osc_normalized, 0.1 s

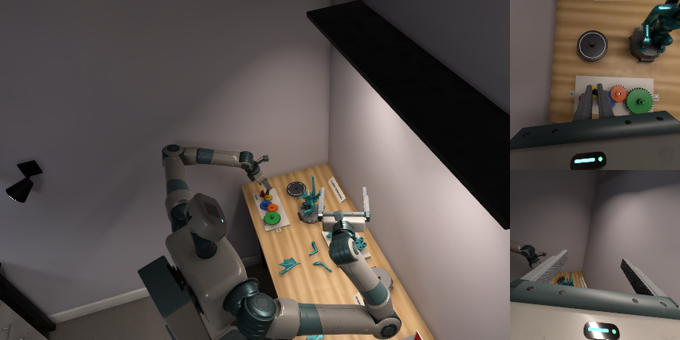R 541 -119 594, 69 71 -10, 72 -69 7, 128. L 589 456 119, 37 -7 -93, -17 -99 0, 12. Base. Camera -131 -753 1611, 34 63 -69, 81 -57 -12

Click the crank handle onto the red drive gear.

[0.000, 0.002, 0.000, 0.000, 0.000, 0.000, -1.00, 0.008, 0.102, -0.038, -0.003, 0.003, 0.036, 1.00, 0.000, 0.000, 0.000]
